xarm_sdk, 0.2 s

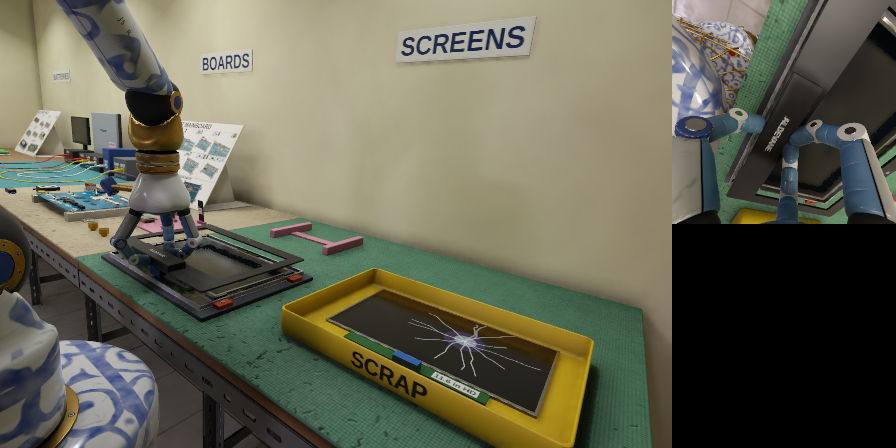R 319 151 25, 5 4 -100, 100 -4 5, 21, tips 0 -29 132, 7 11 129, -5 11 128. Base. Camera 30 -413 247, 78 59 -23, 62 -78 8
arm.set_servo_cartesian([319.2, 151.3, 24.8, 177.2, -2.6, 87.8])
arm.set_gripper_position(125)
arm.move_thumb(0.0, -29.2, 131.9)
arm.move_index(7.2, 11.2, 128.8)
arm.move_middle(-5.3, 11.5, 128.4)
base.move(0.0, 0.0, 0.0)

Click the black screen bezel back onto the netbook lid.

arm.set_servo_cartesian([316.9, 151.0, 13.6, 177.4, -2.1, 87.8])
arm.set_gripper_position(36)
arm.move_thumb(0.0, -4.6, 117.6)
arm.move_index(-8.8, -5.1, 109.5)
arm.move_middle(9.5, -5.8, 110.0)
